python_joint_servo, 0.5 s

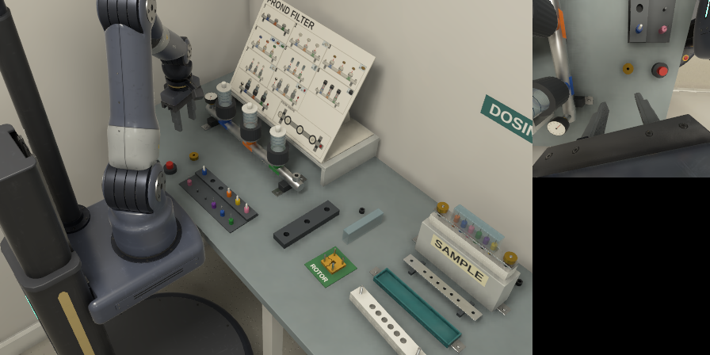R joints -44 27 104 -1 49 115, 330 258 899, 1 0 -100, -94 -34 -1, 49. Torso joints 472. Base. Camera -233 -850 1892, 43 57 -70, 79 -61 -1
arm.servo_j([-0.766, 0.469, 1.817, -0.010, 0.851, 2.000])
arm.gripper.move(0.049)
torso.move(0.472)
base.move(0.000, 0.000, 0.000)

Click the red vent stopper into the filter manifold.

arm.servo_j([-0.850, 0.371, 2.142, 0.002, 0.626, 1.904])
